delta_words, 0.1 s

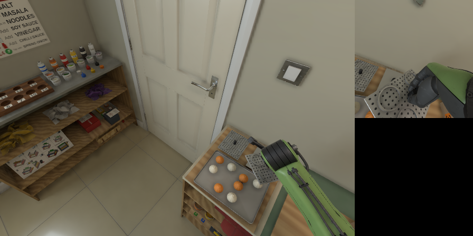R 363 597 312, 6 100 4, 85 -7 52, 6, tips 15 35 125, 24 57 126, 7 56 126, -10 42 57. Base. Camera 821, 0 74 67, 100 0 0

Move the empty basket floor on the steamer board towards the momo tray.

R up 1 near 1 tipaway 0 close 6t501508498i499495499m500497498r500500500 B501500440
